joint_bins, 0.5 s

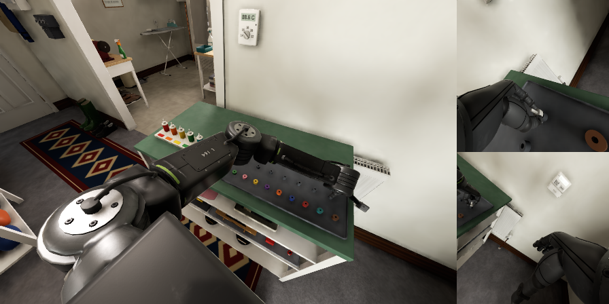R joints -66 76 94 125 88 -81 21, 376 -428 282, 0 0 -100, 100 0 0, 81, tips 13 -10 103, 18 89 104, 3 90 105, -11 90 102, -24 88 86. L joints 79 6 -100 76 43 -59 73, 586 -90 37, 5 -1 -100, -97 26 -5, 4, tips 13 -27 104, 13 -50 105, 6 -37 58, -8 -34 52, -17 -33 47. Torso joints 736. Base. Head 38 46. Camera 117 47 558, 55 43 -72, 61 -79 0

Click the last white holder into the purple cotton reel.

128 128 128 129 128 128 128 255 128 128 128 128 128 128 128 128 128 128 128 128 128 128 128 147 139 134 150 142 107 134 0 128 128 128 128 129 128 128 128 126 128 128 126 128 128 126 129 128 128 128 128 128
